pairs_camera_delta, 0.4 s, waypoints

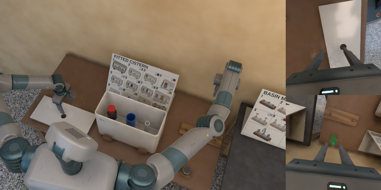R 439 2 1674, -4 52 85, -97 -23 10, 47. L -467 64 1783, -4 52 85, -36 79 -50, 85. Base. Camera 1643, 4 -52 -85

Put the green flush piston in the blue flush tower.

R: position x=-2 y=+14 z=+23 | L: position x=+0 y=+0 z=+0 | base forward=+0 left=+0 turn_left=+0.0
